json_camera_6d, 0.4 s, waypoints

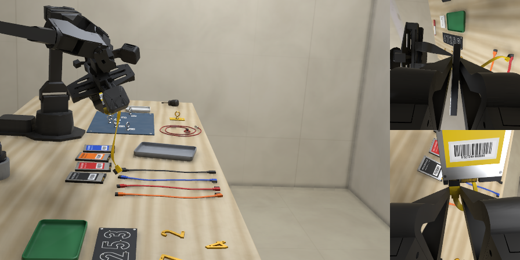R -214 -51 1212, -2 62 78, 87 -38 32, 13. L -252 -109 1272, 9 76 -65, -1 65 76, 6. Camera 468, 6 -97 -23
{"right": {"position": [-0.214, -0.051, 1.212], "rotation": [-0.497, -0.687, 0.531, 0.868, -0.380, 0.320], "gripper": 0.013}, "left": {"position": [-0.252, -0.109, 1.272], "rotation": [-0.996, 0.057, -0.064, -0.012, 0.650, 0.760], "gripper": 0.006}}

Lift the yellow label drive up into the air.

{"right": {"position": [-0.176, -0.028, 1.181], "rotation": [-0.430, -0.666, 0.610, 0.902, -0.350, 0.253], "gripper": 0.003}, "left": {"position": [-0.268, -0.118, 1.265], "rotation": [-0.998, 0.046, -0.034, 0.005, 0.658, 0.753], "gripper": 0.000}}
